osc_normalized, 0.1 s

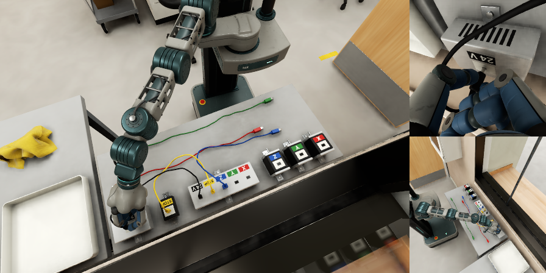R 645 -579 76, 59 -39 -70, 64 76 12, 7, tips 0 -11 158, -17 0 122, 0 15 156, 23 0 94. Base. Camera 692 -316 717, -38 7 -92, 27 96 -4

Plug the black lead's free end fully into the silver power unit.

[0.003, -0.001, -0.015, 0.000, 0.000, 0.000, 1.00, 0.000, 0.000, 0.000, 0.000, 0.000, 0.000, 0.000, 0.000, 0.000, 0.000, 0.000, 0.000, 0.000, 0.000, 0.000]
